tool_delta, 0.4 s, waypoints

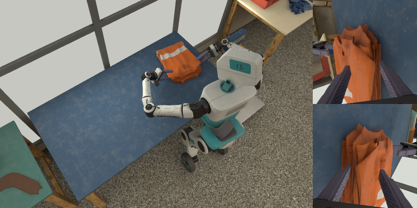R 407 1614 1341, -79 50 -35, -47 -86 -17, 65. L 151 1622 1197, 73 50 46, -41 86 -30, 65. Base. Camera 1684, 2 87 49, 100 -3 0

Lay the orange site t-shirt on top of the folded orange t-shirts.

R503506502500500500500 L501495508500501500500 B501500500
